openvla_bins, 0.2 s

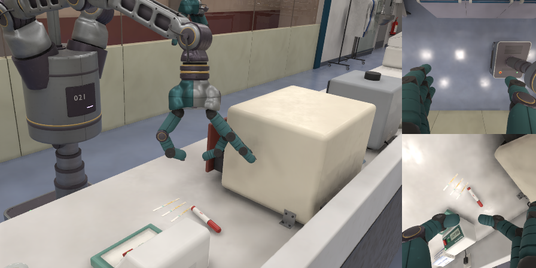R -20 75 1083, -1 98 19, 100 1 1, 46, tips 0 -38 208, 37 162 209, 0 36 211, -37 162 209. L -66 -541 2101, -6 92 38, -65 25 -71, 202, tips 0 120 232, 37 -117 234, 0 -117 234, -37 -117 234. Camera 675, 5 -92 -38

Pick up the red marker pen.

127 143 134 128 128 128 58 128 128 128 128 128 128 128 128 128 128 128 128 127 142 134 128 128 128 255 128 128 128 128 128 128 128 128 128 128 128 128
